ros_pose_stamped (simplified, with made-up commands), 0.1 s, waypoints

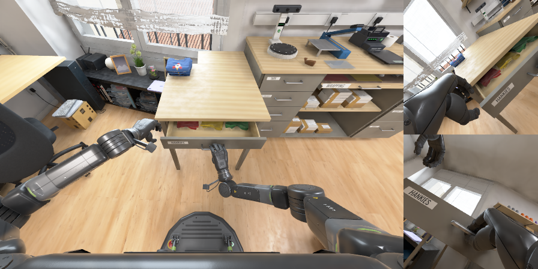R 501 -53 701, 91 24 -33, 32 8 95, 0, tips 15 42 124, 22 49 125, 5 47 125, -12 46 121, -28 49 109. L 484 208 836, 30 -8 -95, -92 24 -31, 36, tips 15 -21 124, 21 -72 126, 4 -72 125, -13 -72 122, -28 -75 109. Base. Head 0 49. Camera 104 1 1338, 60 0 -80, 0 -100 0
right_pose: {position: {x: 0.5011, y: -0.0534, z: 0.7015}, orientation: {x: 0.496, y: 0.646, z: 0.460, w: 0.353}}
right_gripper: {position: 0.0000}
right_thumb: {thumb_x: 0.0147, thumb_y: 0.0417, thumb_z: 0.1236}
right_index: {index_x: 0.0218, index_y: 0.0494, index_z: 0.1252}
right_middle: {middle_x: 0.0046, middle_y: 0.0471, middle_z: 0.1246}
right_ring: {ring_x: -0.0124, ring_y: 0.0463, ring_z: 0.1212}
right_little: {little_x: -0.0277, little_y: 0.0487, little_z: 0.1093}
left_pose: {position: {x: 0.4843, y: 0.2081, z: 0.8361}, orientation: {x: -0.603, y: 0.782, z: -0.124, w: 0.097}}
left_gripper: {position: 0.0358}
left_thumb: {thumb_x: 0.0153, thumb_y: -0.0214, thumb_z: 0.1245}
left_index: {index_x: 0.0210, index_y: -0.0723, index_z: 0.1255}
left_middle: {middle_x: 0.0041, middle_y: -0.0722, middle_z: 0.1253}
left_ring: {ring_x: -0.0129, ring_y: -0.0725, ring_z: 0.1219}
left_little: {little_x: -0.0278, little_y: -0.0748, little_z: 0.1091}
base: {forward: 0.0000, left: 0.0000, turn_left: 0.000}
head: {pan: 0.001, tilt: 0.850}

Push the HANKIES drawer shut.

right_pose: {position: {x: 0.5122, y: -0.0528, z: 0.7017}, orientation: {x: 0.500, y: 0.650, z: 0.454, w: 0.349}}
right_thumb: {thumb_x: 0.0175, thumb_y: 0.0596, thumb_z: 0.1166}
right_index: {index_x: 0.0202, index_y: 0.0405, index_z: 0.1210}
right_middle: {middle_x: 0.0047, middle_y: 0.0445, middle_z: 0.1231}
right_ring: {ring_x: -0.0125, ring_y: 0.0465, ring_z: 0.1213}
right_little: {little_x: -0.0277, little_y: 0.0486, little_z: 0.1093}
left_pose: {position: {x: 0.4839, y: 0.2080, z: 0.8365}, orientation: {x: -0.603, y: 0.782, z: -0.124, w: 0.097}}
left_gripper: {position: 0.0346}
left_thumb: {thumb_x: 0.0154, thumb_y: -0.0214, thumb_z: 0.1245}
left_index: {index_x: 0.0210, index_y: -0.0714, index_z: 0.1255}
left_middle: {middle_x: 0.0042, middle_y: -0.0722, middle_z: 0.1253}
left_ring: {ring_x: -0.0128, ring_y: -0.0707, ring_z: 0.1218}
left_little: {little_x: -0.0277, little_y: -0.0742, little_z: 0.1091}
base: {forward: 0.0004, left: -0.0001, turn_left: 0.000}
head: {pan: 0.016, tilt: 0.852}
